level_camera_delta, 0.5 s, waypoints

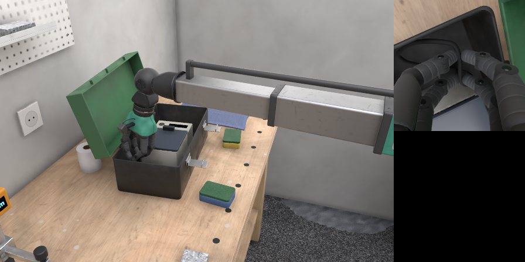R -194 582 888, -23 97 2, -81 -20 55, 2, tips 19 -8 148, 18 10 148, -18 11 148, -18 -8 148. Camera 691, -1 49 87, 100 1 0

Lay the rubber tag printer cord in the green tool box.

R503498513518535491498t500522489i500469483m500469483r500531482
